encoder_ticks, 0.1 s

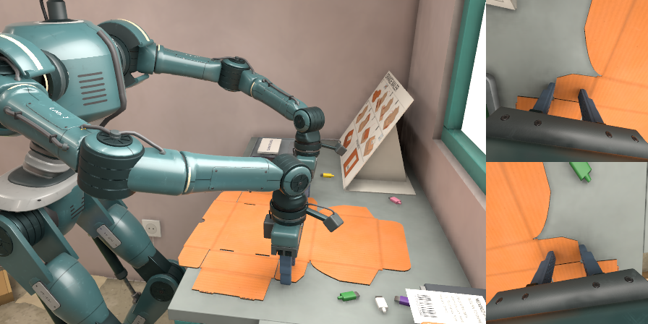R joints 75 26 -91 65 -96 74 -140, 565 -158 15, 1 8 -100, -1 -100 -8, 46. L joints 76 26 -94 64 86 -74 38, 565 162 14, 0 -7 -100, -1 -100 7, 45. Torso joints 341. Base. Camera 646 -848 519, -22 90 -37, 97 23 -1
2898,2342,1015,2783,954,2895,452,46,2915,2340,982,2775,3028,1211,2484,45,341,0,0,2048

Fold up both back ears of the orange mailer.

2904,2346,1022,2795,961,2899,456,46,2929,2344,975,2788,3045,1212,2488,45,342,0,0,2048
